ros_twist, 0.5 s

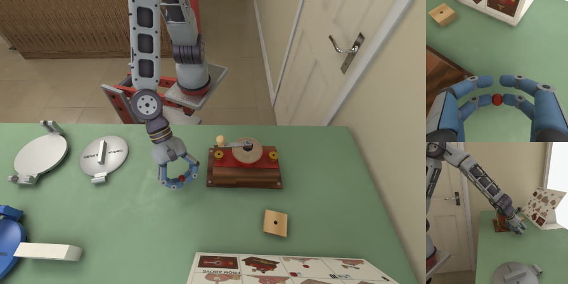R 598 -526 39, 49 -31 -81, -54 -84 0, 9, tips 18 -13 130, 18 12 130, -18 16 132, -18 -16 132. Camera 808 -699 593, -29 50 -81, 89 45 -4

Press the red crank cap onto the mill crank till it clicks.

twist: {linear: {x: 0.003, y: 0.001, z: 0.041}, angular: {x: 0.00, y: 0.02, z: -0.04}}
gripper: {position: 0.010}
thumb: {thumb_x: 0.000, thumb_y: 0.000, thumb_z: 0.000}
index: {index_x: 0.000, index_y: 0.000, index_z: 0.000}
middle: {middle_x: 0.000, middle_y: -0.006, middle_z: -0.003}
ring: {ring_x: 0.000, ring_y: 0.006, ring_z: -0.003}
